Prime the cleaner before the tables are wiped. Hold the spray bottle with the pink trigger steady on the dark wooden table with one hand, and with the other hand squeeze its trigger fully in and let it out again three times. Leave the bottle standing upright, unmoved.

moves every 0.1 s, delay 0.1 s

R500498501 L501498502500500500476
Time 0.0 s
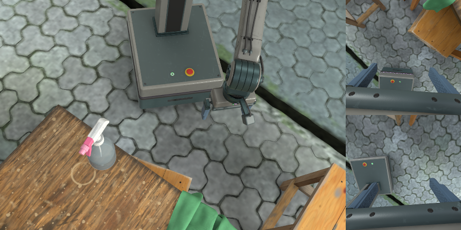C565 R445717448500600500402500482110e380622496 L558740359500600500402500482110e574663446

R502501493497500500500 L505498501499501501500
R506504481493500499500 L512499500497502501500
R510508471489501498500 L519500499495502502500
R514511459485501497500 L522500498491504504500
R517514447481501497500 L524499494486507506500
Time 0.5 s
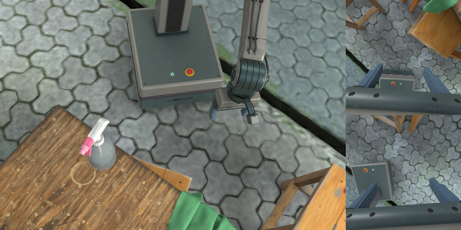C565 R447719441501600492402500482110e383636504 L561740359498600497401498484086e575666448

R519516437478501496500 L525500491482510507500
R520517433476501496500 L523500488481511508500
R520517433475501496500 L520500487480511508500
R520517434475501496500 L517500487480511508500
R519516434475501496500 L513499487480511508500
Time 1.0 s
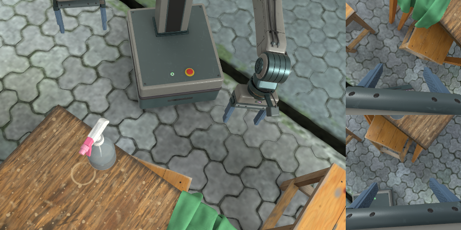C565 R454727414506592461401500484110e403672514 L570740354484595473401484501086e580679458

R519515435475501496500 L511499487480511509500
R519514435475501496500 L509498487480511509500
R519514435475501496500 L508498487480511509500
R519514434475501496500 L505497488480511509500
R519514434475501496500 L503497490480511509500
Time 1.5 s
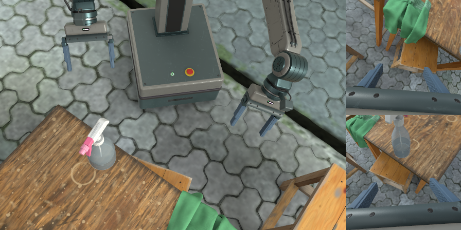C565 R461734386510572432401500485110e427693511 L574740347466581451406475523086e588685464

R518513438477501496500 L502497492481509508500
R517511443479501496500 L501497494484508506500
R512507459484501497500 L501497497489505504500
R506503478
hold
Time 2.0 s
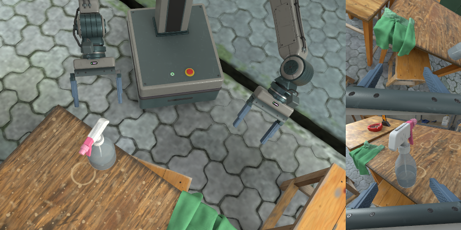C565 R468740361512548413401500486110e447702498 L575740344452564440413473541086e594688466

hold
hold
hold
hold
hold
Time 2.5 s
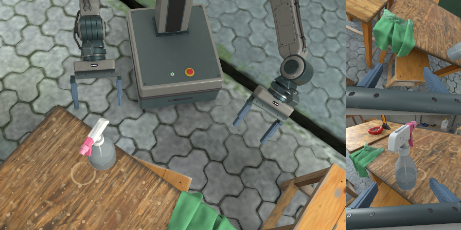C565 R467739361512547413401500487110e448702498 L575739344452563439413473541086e594688467

R501498501 L501498501
hold
R501497502 L500497502
hold
hold
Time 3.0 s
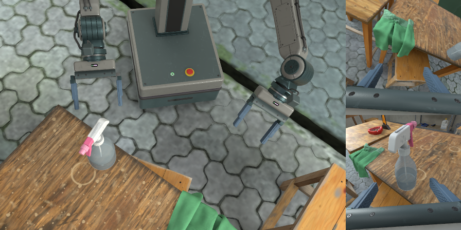C565 R467739361512547413401500487110e448702498 L575739344452563439413473541086e594688467

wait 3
L501498501
Re499503498 Le501503498
R500498501
Re497507499 Le500508499
Re497508499 Le500509500
R501498501e497510499 Le500511500
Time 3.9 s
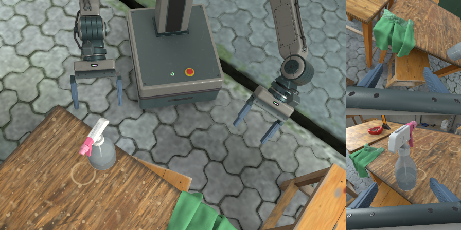C565 R467739361512547413401500487110e447703498 L575739344452563439413473541086e594689467

R501497501e497510499 Le500511500
Re496511498 Le500512500
Re496512498 Le500514500
Re495514498 Le499515500
Re495515498 L500497501e499517499
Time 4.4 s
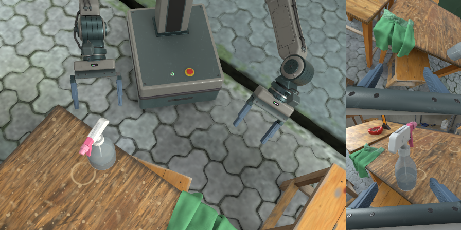C565 R467739361512547413401500487110e445708498 L575739344452563439413473541086e594695468

Re494516497 Le499518499
Re494517497 Le499519499
Re493518497 Le500519498
Re493518496 Le500520498
Re493519496 Le500521498
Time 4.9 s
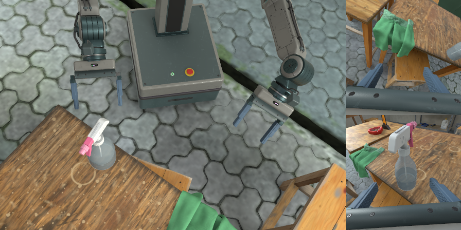C565 R467739361512547413401500487110e443714497 L574739344452563439413473541086e593703468

Re492520495 L501498501e500522497
Re492521494 Le500523497
Re491521494 Le500523496
Re491521493 Le500523496
Re491521493 Le500522495
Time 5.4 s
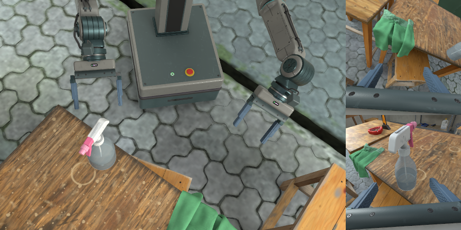C565 R467739361512547413401500487110e439723496 L575739344452563439413473541086e592713467

Re492521492 Le500522495
Re492521492 Le500522494
Re491521491 Le500522494
Re491521490 Le500522493
Re491521490 Le500522493
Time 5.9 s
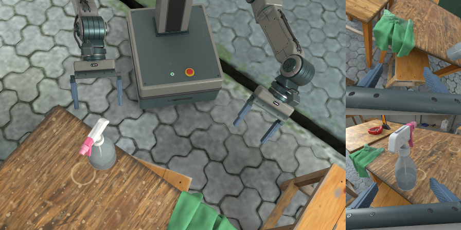C565 R467739361512547413401500487110e435732493 L575739344452563439413473541086e591722466

Re491521489 Le501521493
Re492520489 Le501521492
Re492520489 Le501520492
Re492519488 Le501520492
Re493520488 Le501519492
